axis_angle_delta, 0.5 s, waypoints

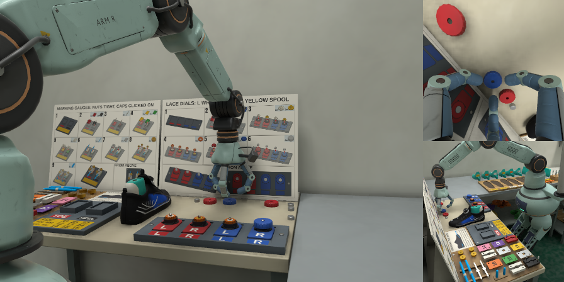R 606 -104 24, 0 -1 -100, -50 87 0, 43, tips 0 -29 132, 25 15 132, -26 15 133. Base. Camera -264 -337 265, 95 31 -10, 30 -95 -4

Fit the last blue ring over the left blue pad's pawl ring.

position: 0.3 0.2 -2.4; rotation: 0.22 -0.97 0.03 0.4; gripper: 4.3; thumb: 0.0 0.0 0.0; index: 0.0 -0.1 0.0; middle: 0.0 0.0 0.0
base: 0.0 0.0 0.0
